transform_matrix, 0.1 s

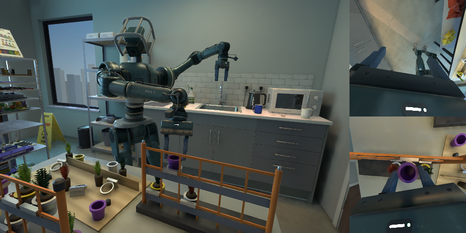R 656 -274 220, 23 -31 -92, -80 -60 0, 53. L 419 405 485, 0 0 -100, 0 -100 0, 110. Base. Camera 1038 -670 482, -68 70 -22, 71 70 3
right matrix: 0.556 -0.799 0.228 0.656 -0.737 -0.601 -0.309 -0.274 0.384 0.004 -0.924 0.220; gripper: 0.053
left matrix: 1.000 0.001 0.000 0.419 0.001 -1.000 0.000 0.405 0.000 0.000 -1.000 0.485; gripper: 0.110
base: 0.000 0.000 0.000

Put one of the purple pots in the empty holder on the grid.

right matrix: 0.556 -0.799 0.229 0.657 -0.737 -0.601 -0.309 -0.274 0.384 0.003 -0.923 0.204; gripper: 0.048
left matrix: 1.000 0.001 0.000 0.419 0.001 -1.000 0.001 0.405 0.000 -0.001 -1.000 0.485
